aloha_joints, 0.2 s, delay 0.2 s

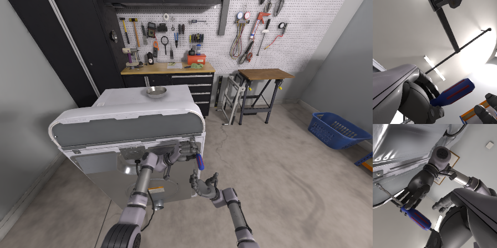R joints 27 1 47 147 -100 85, 533 -86 840, 10 -7 99, -1 100 7, 88, tips 15 -5 124, 25 96 127, 5 100 125, -15 99 122, -39 97 106. L joints 44 -4 50 124 -84 -90, 604 -51 904, 4 -100 0, -1 0 -100, 16, tips 15 -29 124, 22 -60 125, 5 -60 125, -11 -54 121, -30 -56 109. Torso joints 262. Base. Head 0 40. Camera 245 0 1385, 77 0 -64, 0 -100 0
[0.769, -0.074, 0.867, 2.163, -1.460, -1.563, 0.17, 0.015, -0.029, 0.124, 0.022, -0.060, 0.125, 0.005, -0.060, 0.125, -0.011, -0.054, 0.121, -0.030, -0.056, 0.109, 0.466, 0.010, 0.817, 2.566, -1.741, 1.482, 0.91, 0.015, -0.005, 0.124, 0.025, 0.096, 0.127, 0.005, 0.100, 0.125, -0.015, 0.099, 0.122, -0.039, 0.097, 0.106, 0.262, 0.000, 0.000, 0.000, 0.001, 0.698]

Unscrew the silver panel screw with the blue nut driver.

[0.754, -0.073, 0.927, 2.110, -1.432, -1.515, 0.01, 0.022, -0.070, 0.104, 0.020, -0.032, 0.110, 0.005, -0.047, 0.118, -0.011, -0.050, 0.120, -0.030, -0.057, 0.109, 0.549, -0.083, 0.703, 2.659, -1.746, 1.455, 0.64, 0.015, 0.009, 0.125, 0.025, 0.088, 0.125, 0.005, 0.085, 0.125, -0.014, 0.085, 0.122, -0.036, 0.085, 0.109, 0.262, 0.000, 0.000, 0.000, 0.001, 0.699]
